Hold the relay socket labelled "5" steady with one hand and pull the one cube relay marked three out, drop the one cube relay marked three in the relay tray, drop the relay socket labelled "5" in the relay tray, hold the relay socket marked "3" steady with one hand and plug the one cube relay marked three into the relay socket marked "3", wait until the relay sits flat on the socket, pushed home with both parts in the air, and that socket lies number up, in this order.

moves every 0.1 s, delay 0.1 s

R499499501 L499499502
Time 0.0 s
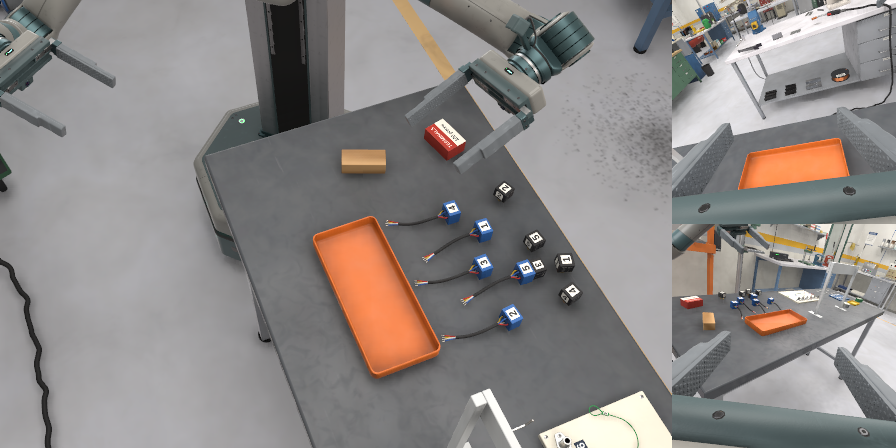C557 R391739466587522456456491410128e328782558 L537727435421534449453520586128e601763530

R499498501 L499497502
R500493502e500494499 L500493502e500493499
R500487502e501488500 L500486501e500487499
R500480502e501480500 L500479501e500480500
R499474502e501475499 L499473502e500474499
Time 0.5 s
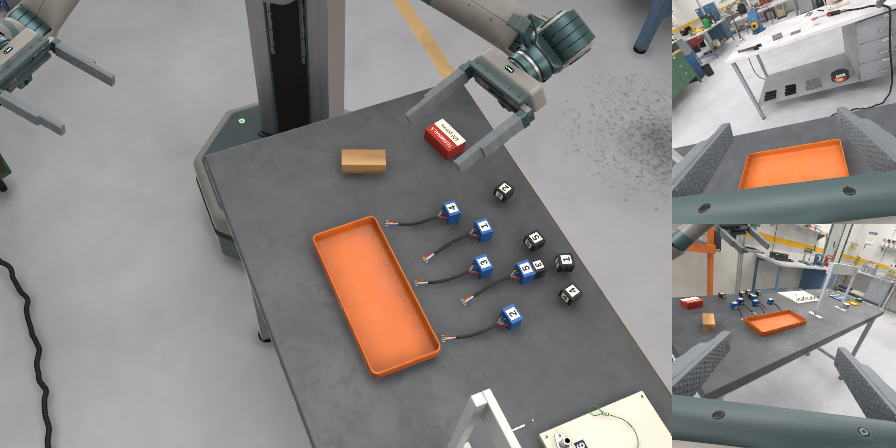C557 R391737466587522456456491410128e328779558 L537725435421534449453520586128e601759530

R499468501e499471497 L499468502e501470498
R499467501e499470497 L499467502e501469497
R500468501e499470497 L500467501e501469498
R500470502e500472499 L500469501e501470499
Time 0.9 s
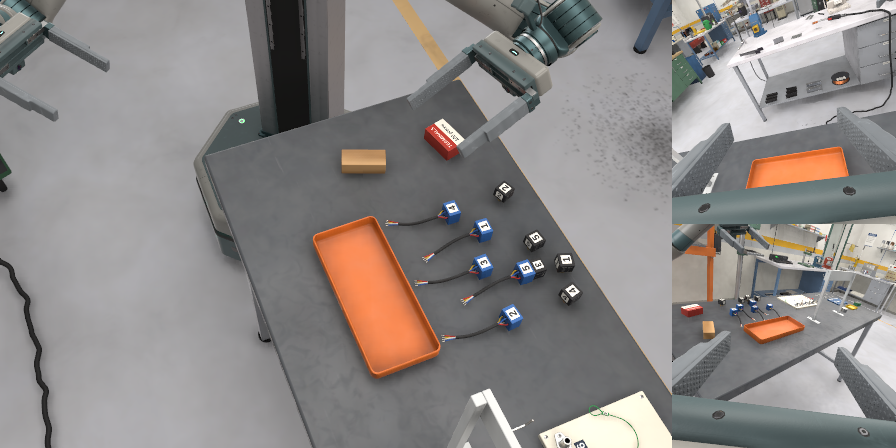C557 R391727466587522456456491410128e327769558 L537715435421534449453520586128e601750529

R500471502e500472499 L500470502e500471499
R499471502e501473499 L499471502e500472499
R499473501e501474500 L499473502e500473500
R499473501e501474499 L499473501e500473500
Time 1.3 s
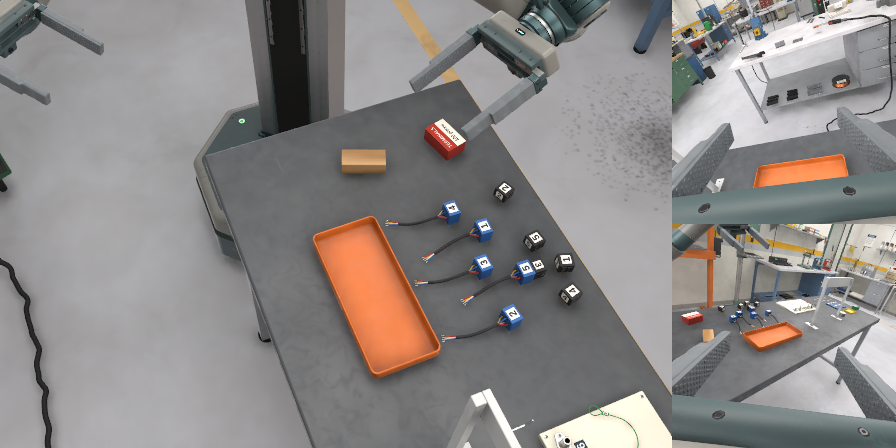C557 R391717466587522456456491410128e327759557 L537705435421534449453520586128e601740529

R500473501e501474499 L499473501e500473500
R500473502e500473499 L500472502e500473499
R500473502e500474500 L500472502e500473499
R499474502e500474500 L500473502e500474500
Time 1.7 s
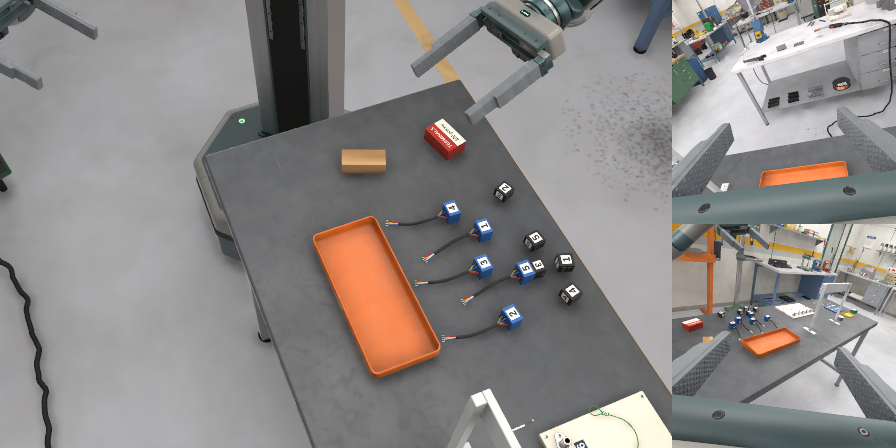C557 R391708466587522456456491410128e327751558 L537696435421534449453520586128e601731529

R499474502e501474500 L499473502e500474500
R499472502e501473499 L499472502e500473499
R499472502e501473499 L499472502e500473499
R500474501e501474500 L499474502e500474500
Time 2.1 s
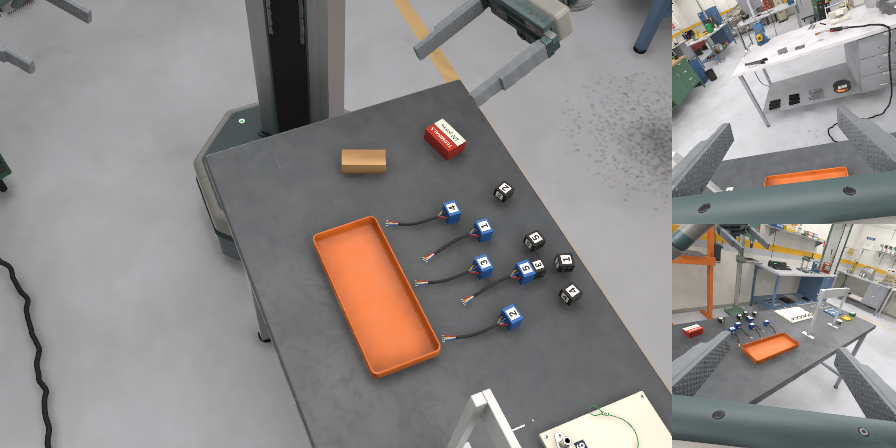C557 R391700466587522456456491410128e327742558 L537687435421534449453520586128e601722529

R500479501e502477502 L499479502e499477502
R500486501e502484502 L499485501e499483502
R499492502
hold
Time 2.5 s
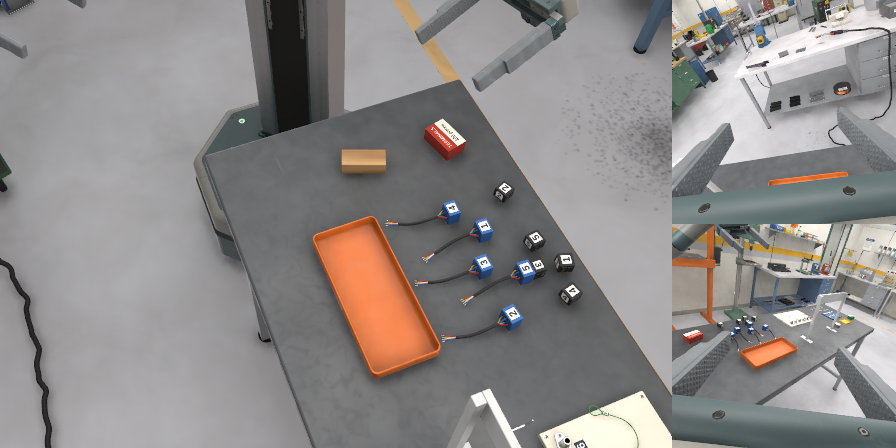C557 R391693466587522456456491410128e328736558 L537681435421534449453520586128e601716530

hold
hold
hold
L500499492499498502460
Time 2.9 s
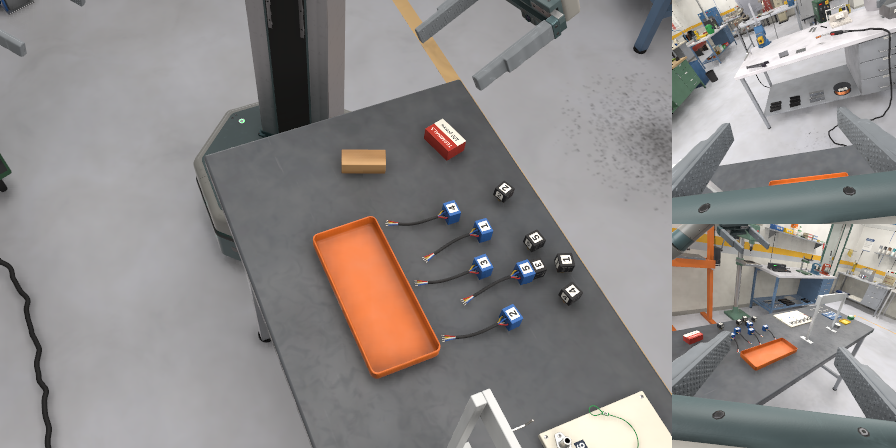C557 R391693466587522456456492410128e327735558 L537681434421534449453520586128e601716530

L499501479498496505460
L500504460497492509460
L501507445496489511460
L503508435494487513473
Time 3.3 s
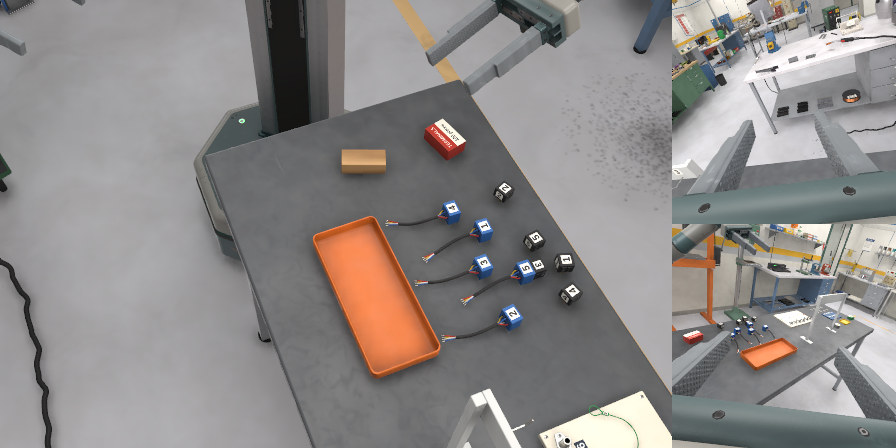C557 R391693466587522456456491410128e327735558 L537682423423526442445518582048e599718527

L505508431493485514500
L508507429492484514500
L511507429491484514500
L514507430490484514500
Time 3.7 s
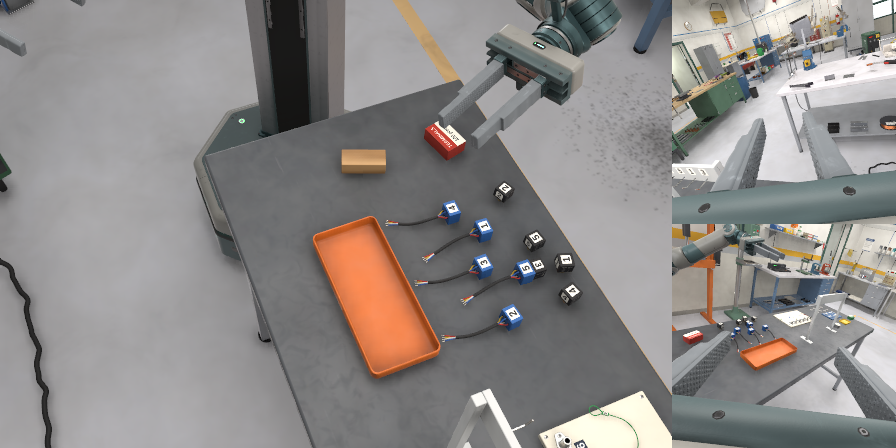C557 R391693466587522456456491410128e327735558 L539685399430509429430514570046e594723520

L517507430490483514500
L520507431489482514500
L522507432488482513500
L525509434488481512500
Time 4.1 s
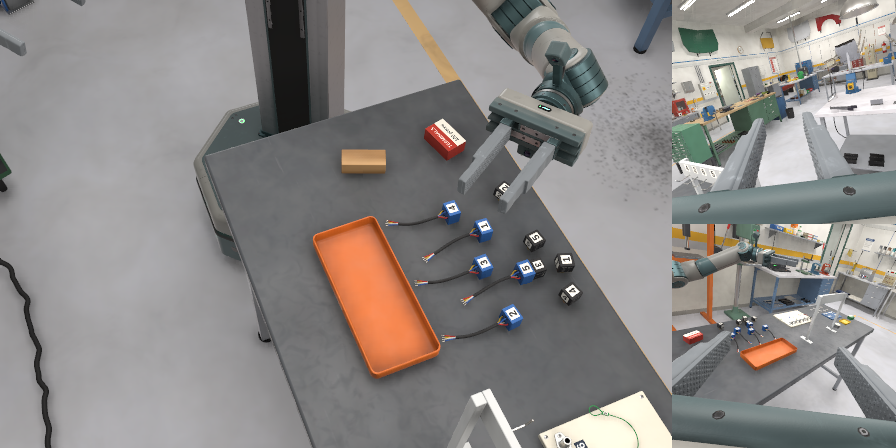C557 R391693466587522456456491410128e327735558 L546688375445489417417510555046e581732508

L527510437488480511500
L529512441489478509500
L530514445490477508500
L531516451492476506500
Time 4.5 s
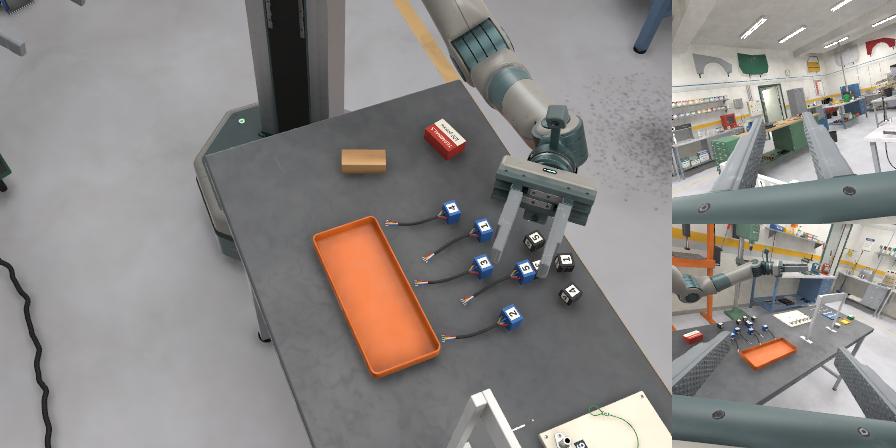C557 R391693466587522456456491410128e327735558 L556692355467472410406506533046e560739494

L531518456494476505500
L532520463497475504500
L532522469499475503500
L531523476501475502500
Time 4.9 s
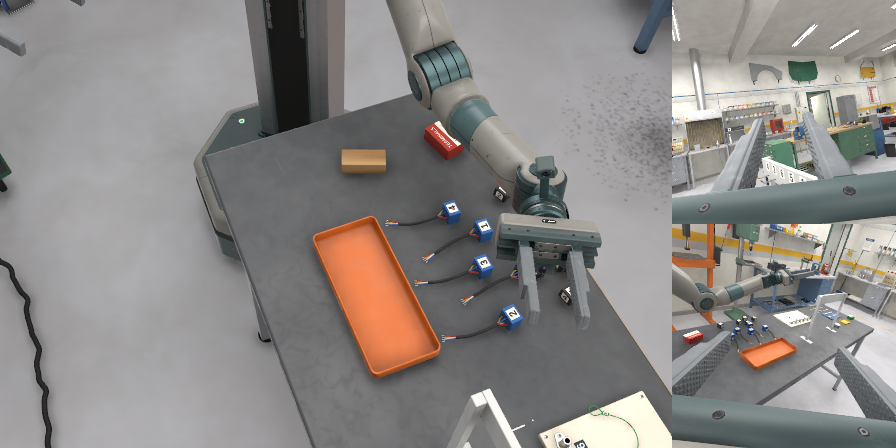C557 R391693466587522456456491410128e327735559 L567699341493466406400502506046e542738482

L531524483503475502500
L529526490505475502500
L529526497507475503500
L528526504509476504500
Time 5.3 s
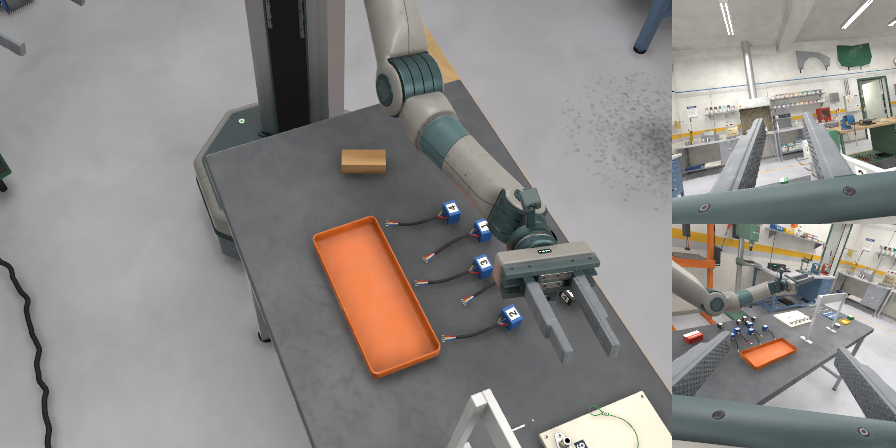C557 R391693466587522456456491410128e327735559 L578708336520470407402501479046e528736476

L527526509510477504500
L527526515511477505500e486505501
L525526519511478505500e491506504
L524526524511478506500e489506503
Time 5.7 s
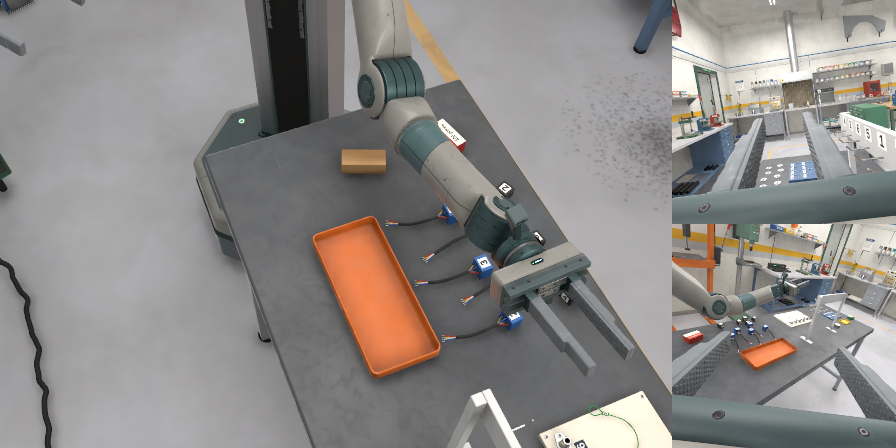C557 R391693466587522456456491410128e327735559 L587717339545483413411500454046e523738476

L522525527510478507500e481503500
L519525530509478507500
L517525532509478508500
L515525535509478508500
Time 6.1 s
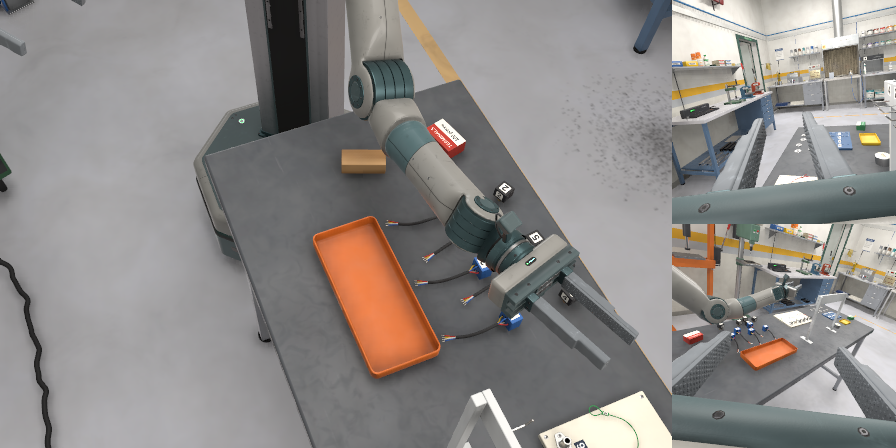C557 R391693466587522456456491410128e327735558 L594727348566496425425500434046e517739477

L514525537508478509500
L511525540507478509500
L509525541507478510500
L505526543506478510500
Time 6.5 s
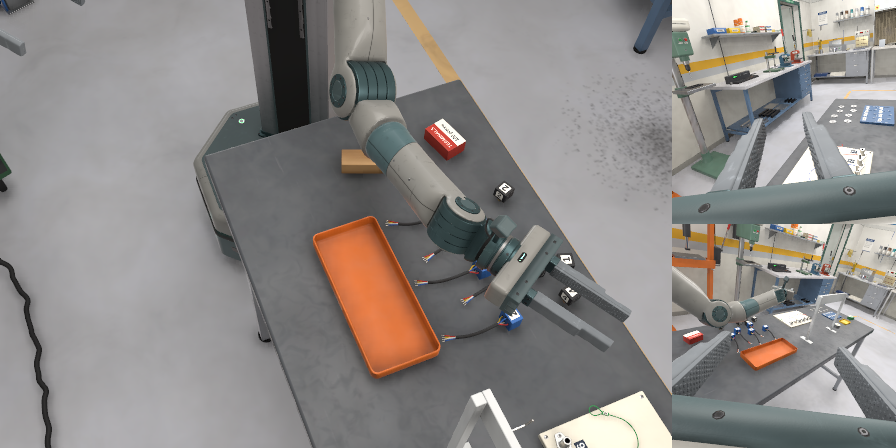C557 R391693466587522456456491410128e327735558 L598736360582510444444500417046e509739476

L502525544506477511500
L498526545505477511500
L495525546504477511500
L491525546504478511500
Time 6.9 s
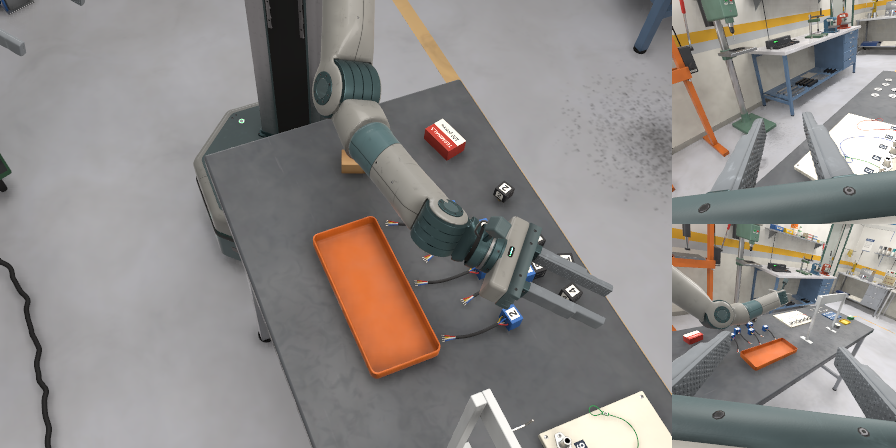C557 R391693466587522456456491410128e327735558 L597745374591524467466499406046e502737474

L489525546503478511500
L485525546502478512500
L482525546501478512500
L479525545501478512500
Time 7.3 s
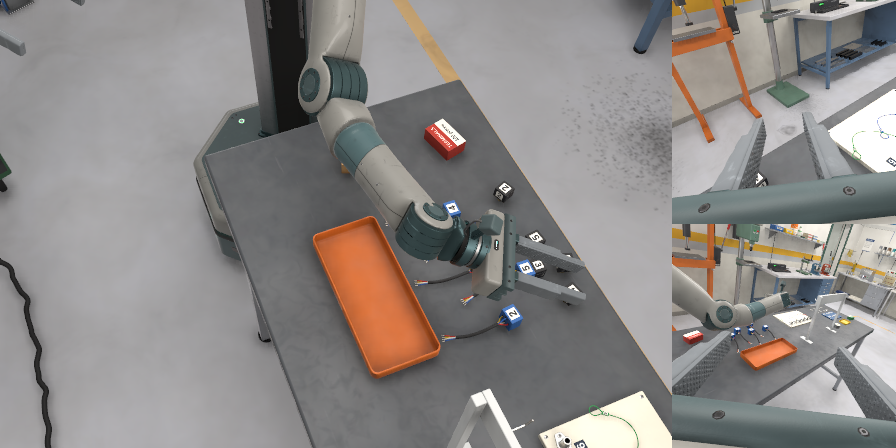C557 R391693466587522456456491410128e327735559 L593754389592537491490499400046e496734473

L476526544500478512500
L473526542499477512500
L471528540499478512500
L471531538498478511500
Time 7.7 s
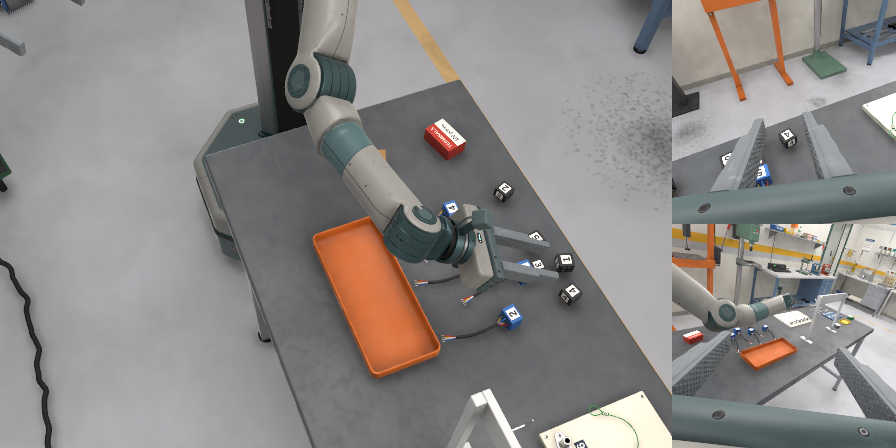C557 R391693466587522456456491410128e327735559 L584764403586550513516499401046e492732472

L474533534498480510500
L484532525498486507500
L495528515
L501519507
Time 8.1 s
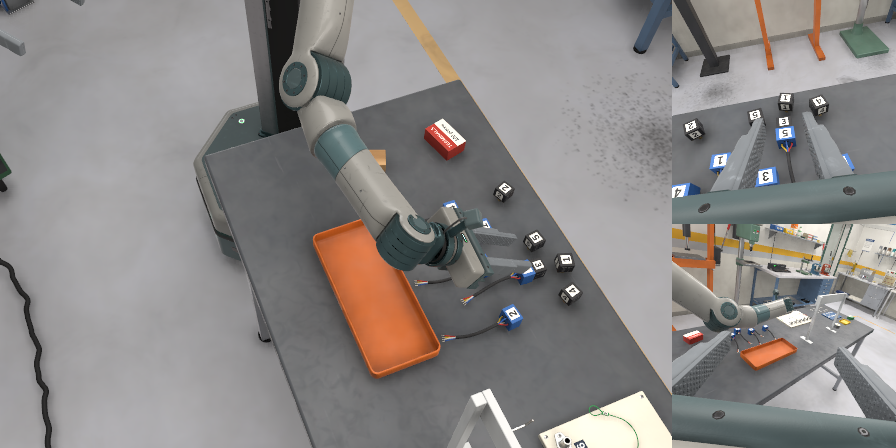C557 R391693466587522456456491410128e327735559 L578775412578557526533499405046e491731472

L503509504500499501500
hold
hold
hold
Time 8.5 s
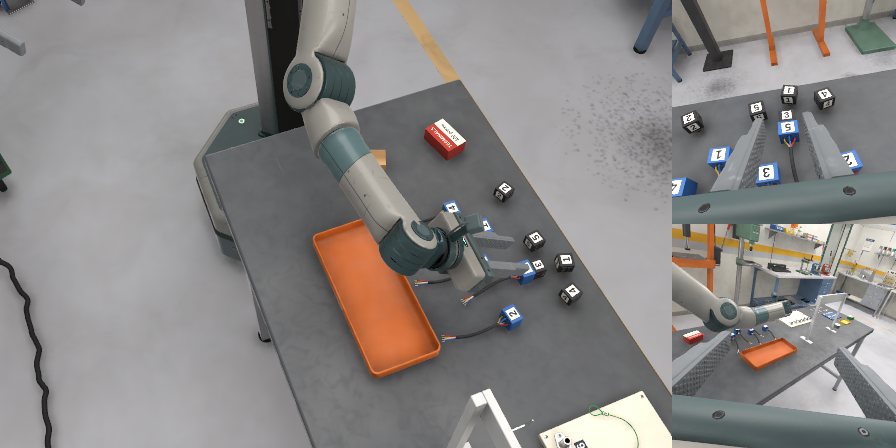C557 R391693466587522456456491410128e327735559 L578777412577558527533500406046e492732472

L500498501
hold
L500498501
L500497502
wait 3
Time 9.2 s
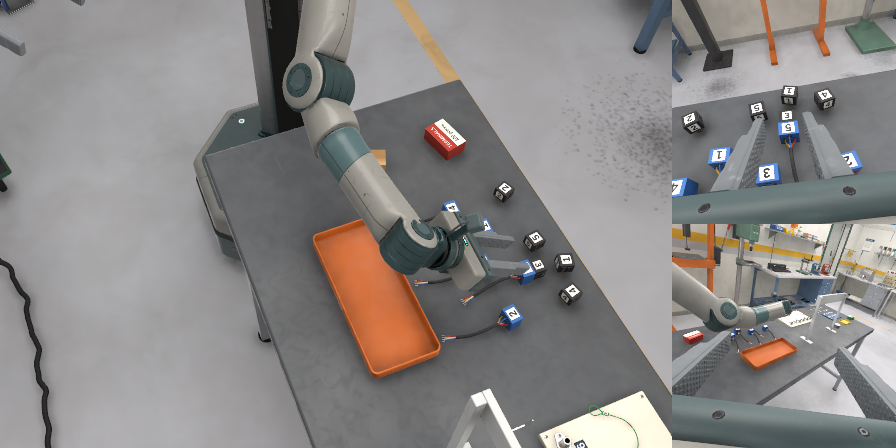C557 R391693466587522456456491410128e327735559 L578777412577558527533500406046e492731472

hold
L504507502
L507516503
L510525504
L512529504500501500500
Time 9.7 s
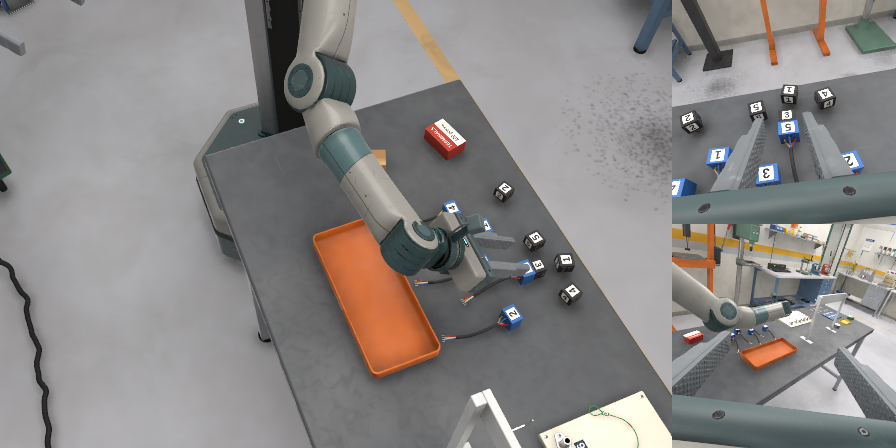C557 R391693466587522456456491410128e327735559 L580780413577558527534500406046e494733472

L512532504
L513532504
L511529504
L509524504499501501500
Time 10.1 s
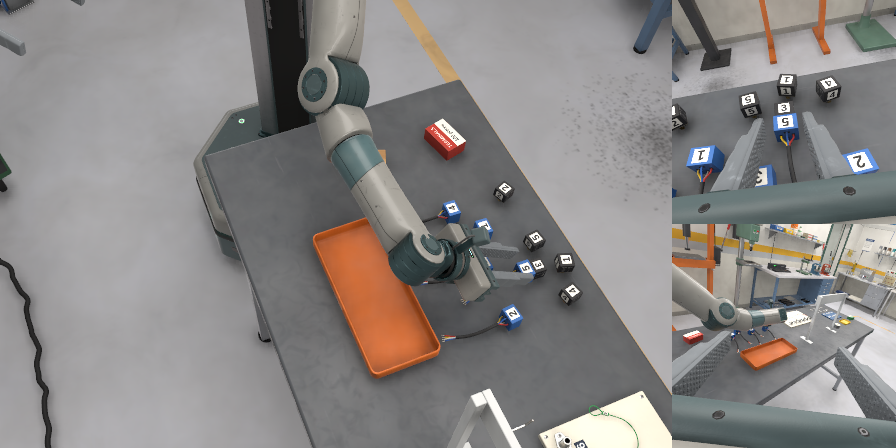C557 R391693466587522456456491410128e327735559 L584791414577557527533500406046e501735473

L506516503
hold
hold
hold
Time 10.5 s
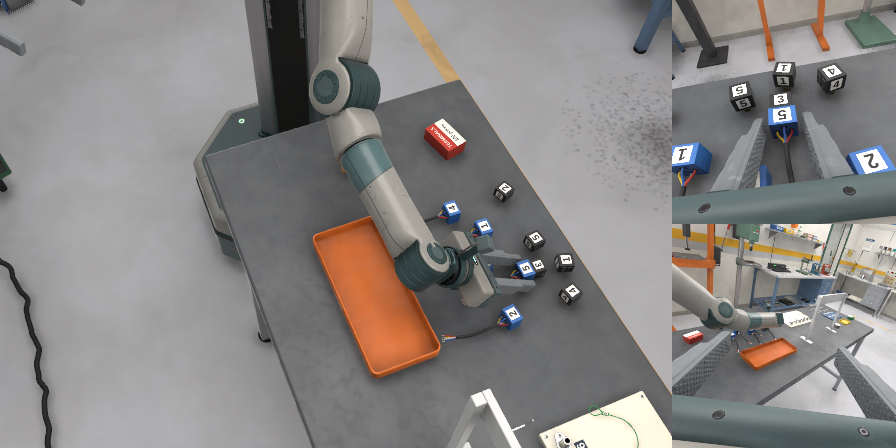C557 R391693466587522456456491410128e327735559 L586797414577558526532500405046e503735473

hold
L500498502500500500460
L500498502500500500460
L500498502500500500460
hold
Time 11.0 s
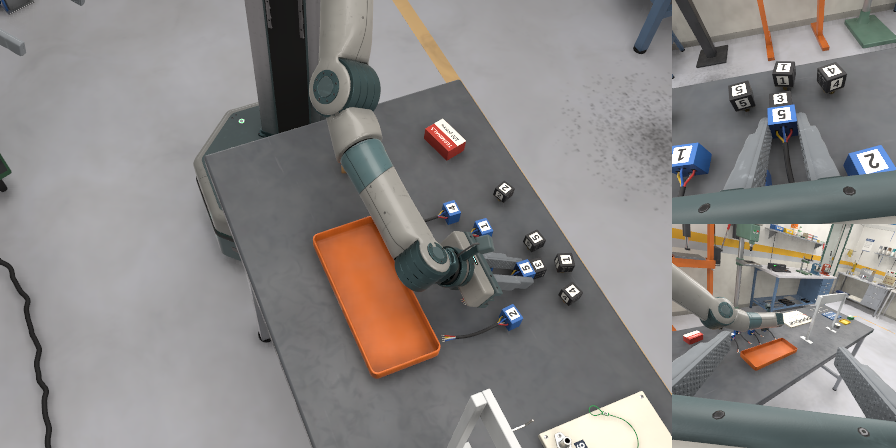C557 R391693466587522456456491410128e327735558 L586796414577558526532500405031e503736473

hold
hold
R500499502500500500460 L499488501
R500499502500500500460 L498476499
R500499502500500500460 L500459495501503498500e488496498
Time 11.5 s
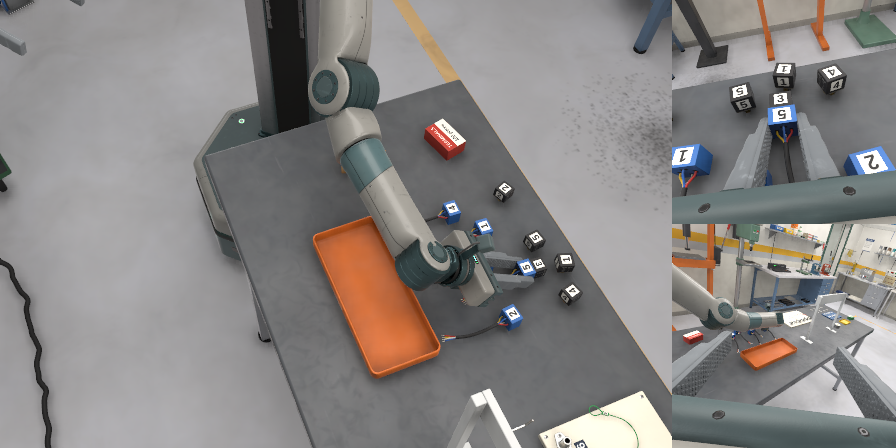C557 R391693466587522456456492410095e327735559 L586794414577558526532500405031e501735473

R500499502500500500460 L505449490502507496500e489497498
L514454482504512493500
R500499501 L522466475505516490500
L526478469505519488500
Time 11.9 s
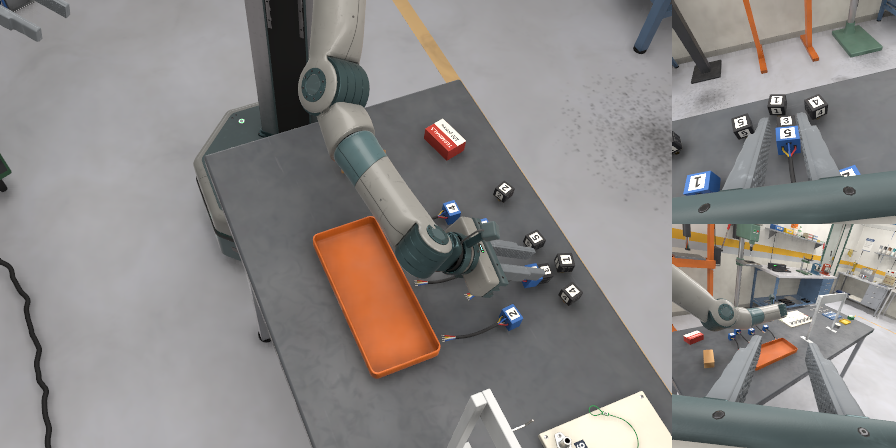C557 R391693466587522456456492410055e327735559 L589779408583553519521502402008e499735473

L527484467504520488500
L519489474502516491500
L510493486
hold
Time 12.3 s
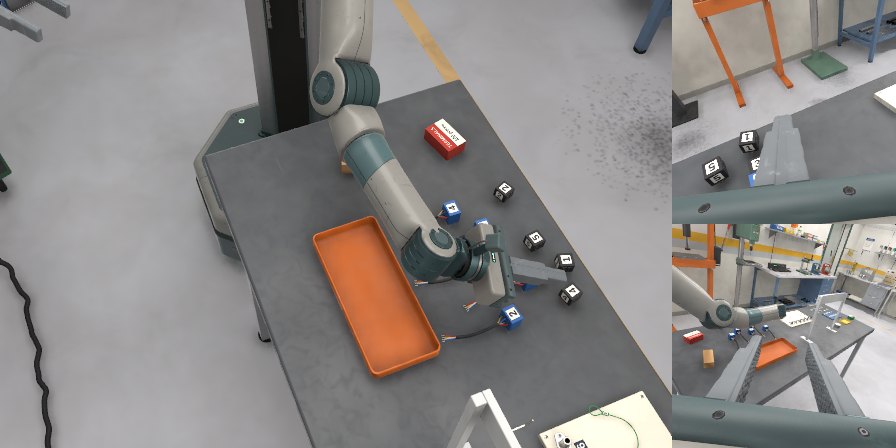C557 R391693466587522456457492410055e327735558 L596775399590543505503504400000e503737475

hold
hold
L495500505499497502540
L490502509499493504540
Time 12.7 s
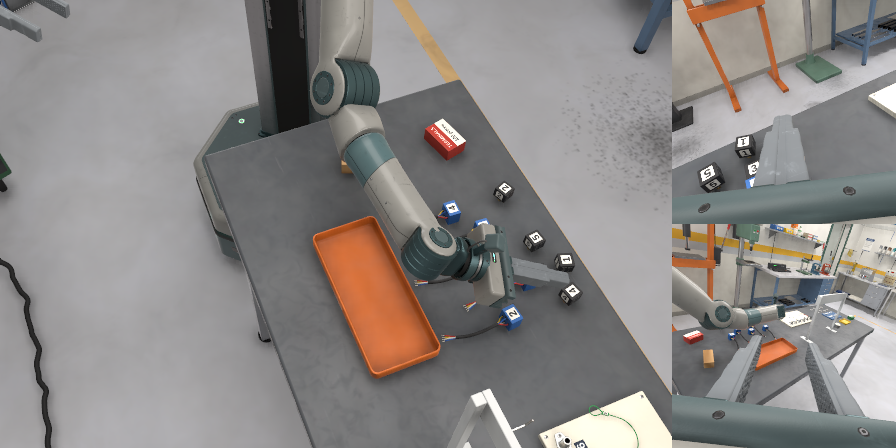C557 R391693466587522456456492410055e327735558 L596775399590543504503504400016e503737475

L482505515498489506530
L475507520497485508500
L471508522496483510500
L470507522496483510500
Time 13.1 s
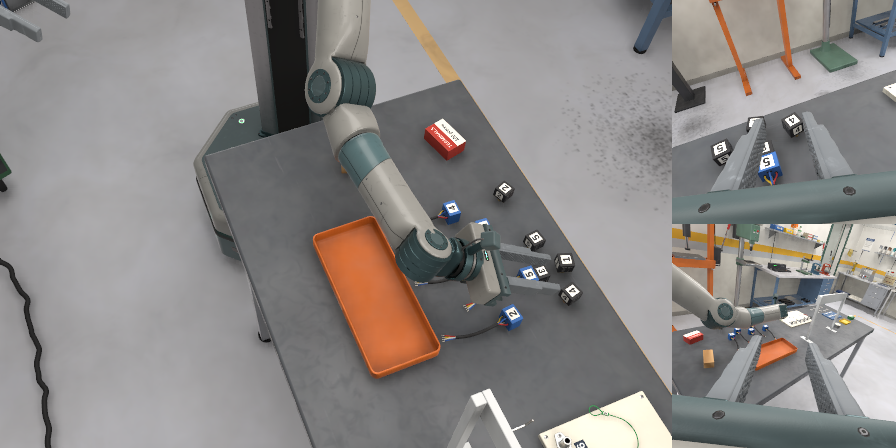C557 R391693466587522456456492410055e327735558 L589778404585550516518501402046e500734472

L475506520497485508500
L482504515497489506500
L490503510498493504500
hold
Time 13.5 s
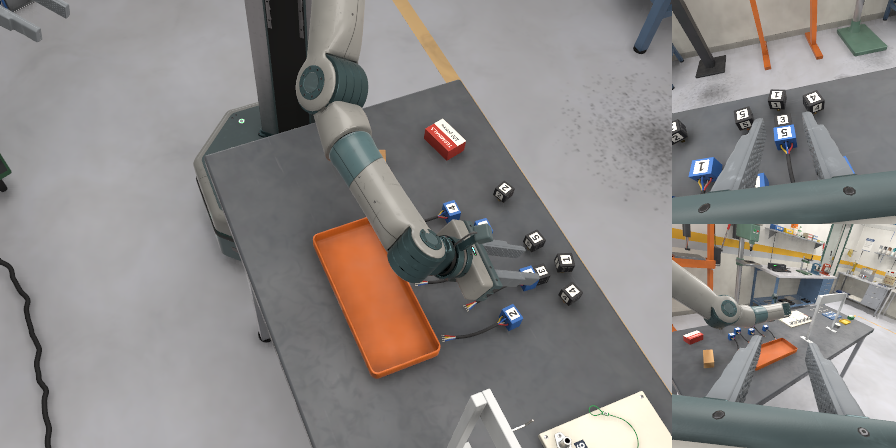C557 R391693466587522456456492410055e327735558 L582780409578557525531500405046e497731471

hold
hold
hold
L502505502
L504512503500500501500
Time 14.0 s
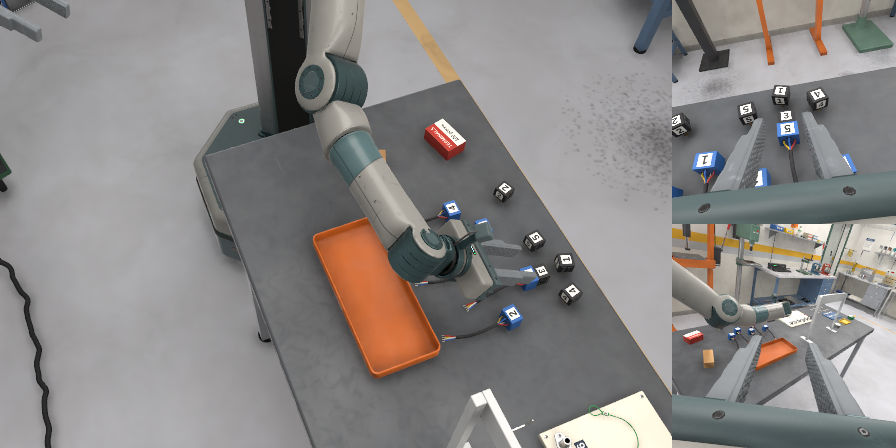C557 R391693466587522456456492410055e327735558 L582780410577558526532500405046e497731470

L507520503
L508524503500500502500
L509527504
L508527504499500502500
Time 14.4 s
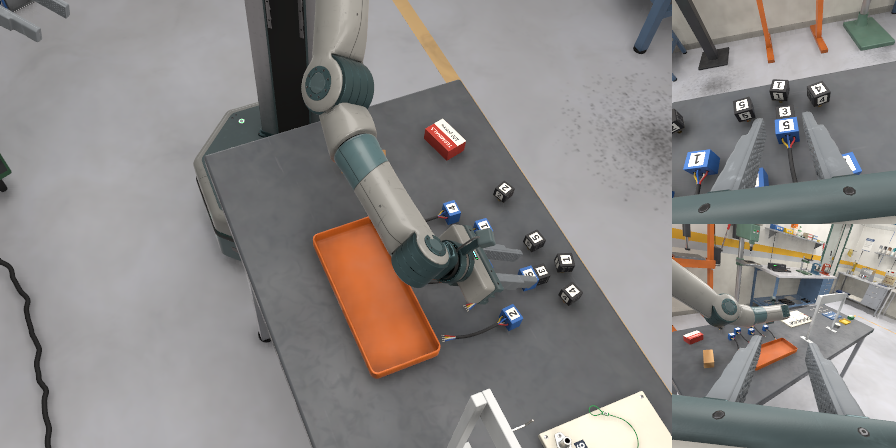C557 R391693466587522456456492410055e327735558 L584787410576559526532500405046e502731470

L508524504499500502500
L506519503
L504512503
hold
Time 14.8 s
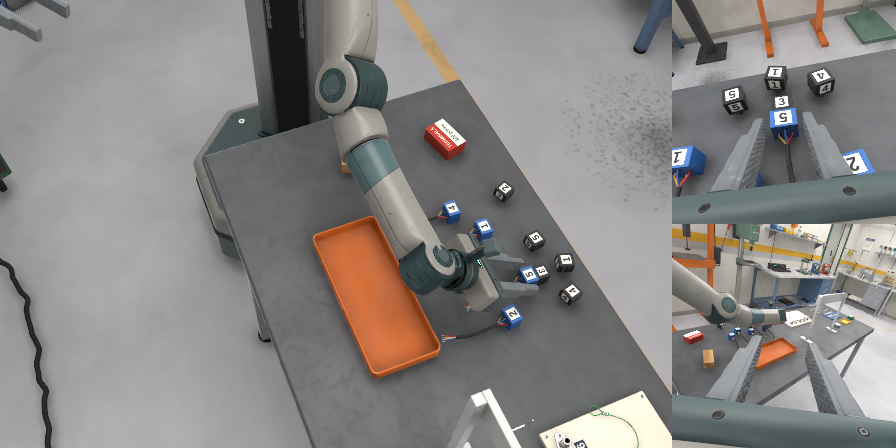C557 R391693466587522456456492410055e327735558 L587795411575560526532501405046e507732471

L500501502
hold
hold
L500498502500500500460
L500498502500500500460
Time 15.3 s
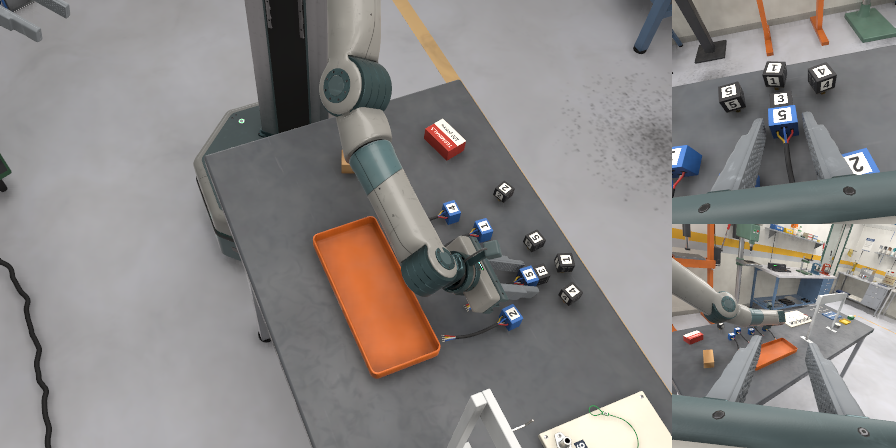C557 R391693466587522456456492410055e327735558 L587796411575561526532500405046e508732471

L500498502500500500460
L499499501500500500490
L499498501500500500490
L499498501499500500490
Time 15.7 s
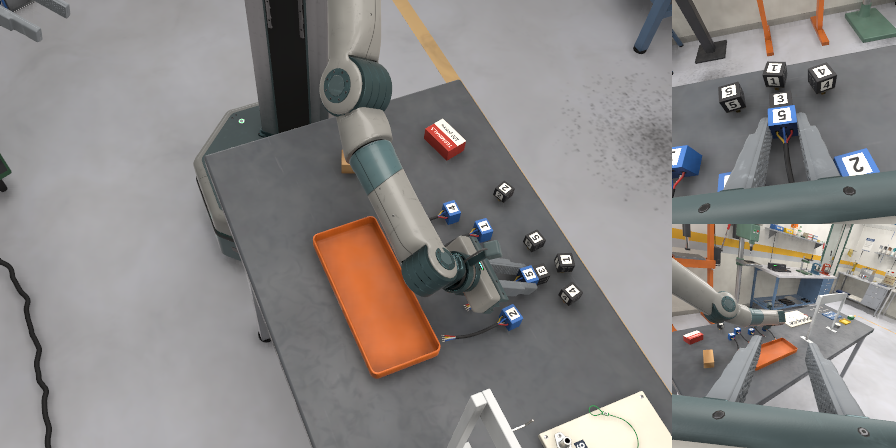C557 R391693466587522456456492410055e327735558 L587796411575561526532501405031e508732470

L500498502
hold
hold
hold
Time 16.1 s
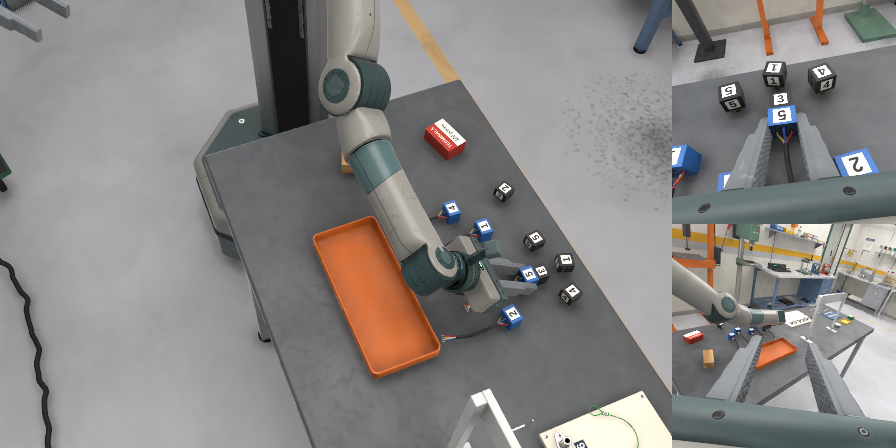C557 R391693466587522456456492410055e327735558 L587796411575561526533500405031e507732471

L499488501
L498476500500501500500
L501459495501503499500
L506448491501506496500
L517451483501511493500
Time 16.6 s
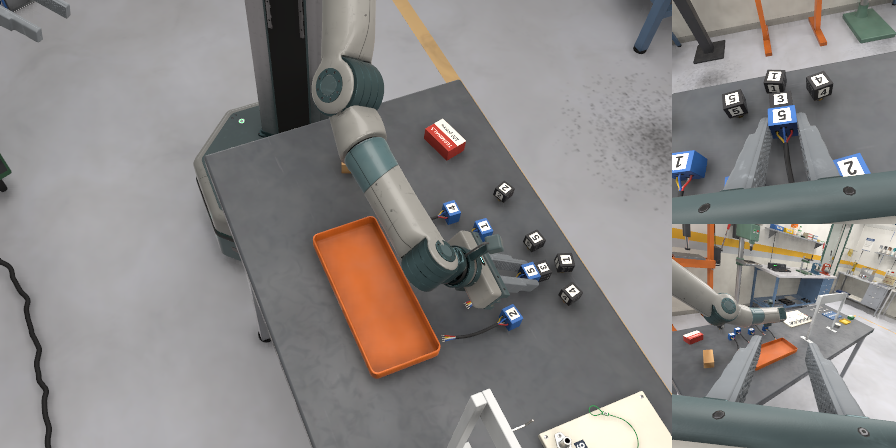C557 R391693466587522456456492410055e327735558 L587788410576561524530500405031e502731470

L526461475501516490500
L532472469501519488500
L533478465500521488500
L531480463499522488500
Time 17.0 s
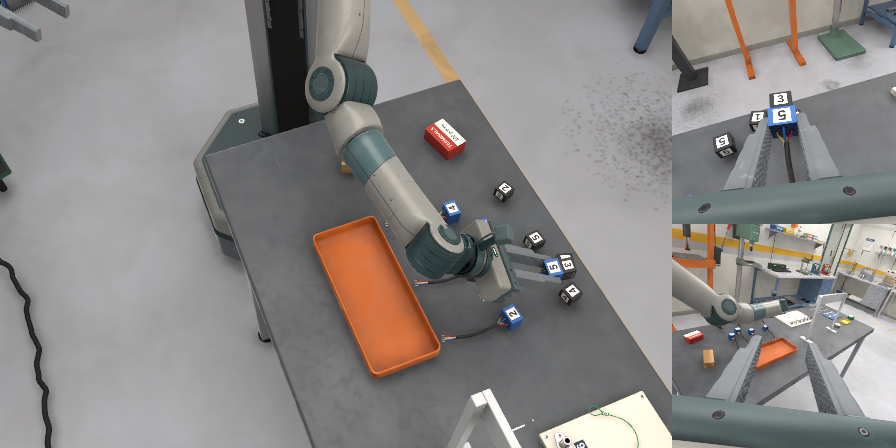C557 R391693466587522456456492410055e327735558 L595776401585552511513499401031e504733471

L527480462498522488500
L523480461497522487500
L521480460497522488500e522511509
L517480459496522488500
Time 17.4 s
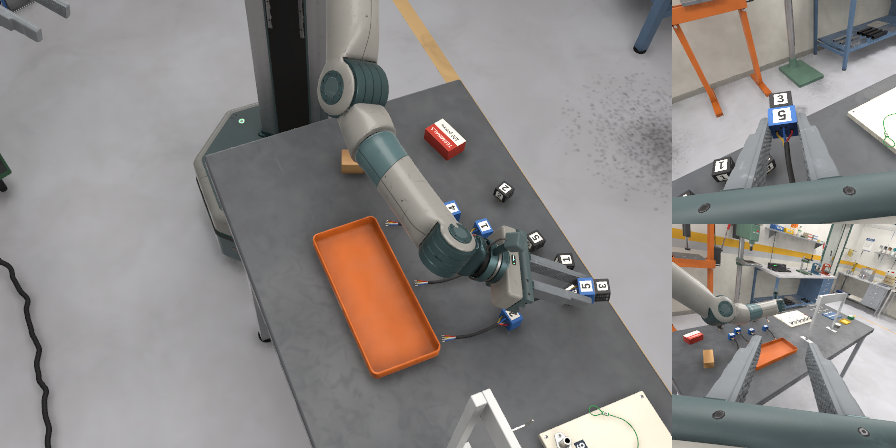C557 R391693466587522456456492410055e327735558 L605769388591539489489498401031e509736474

L514480459495522488500
L511479460494522489500
L507479460494522489500
L504478461493522490500
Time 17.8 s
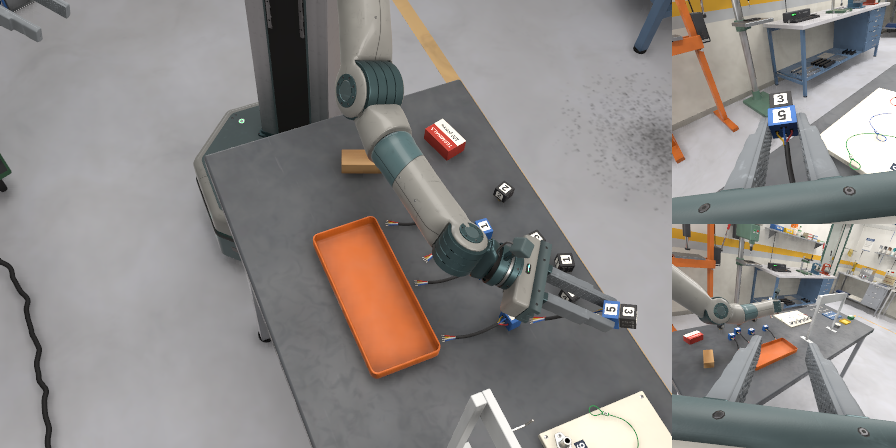C557 R391693466587522456456492410055e327735558 L610763374590526465464496407031e516739476

L500478462493522490500
L498477464492522490500
L494478466491522491500
L491478468491522492500
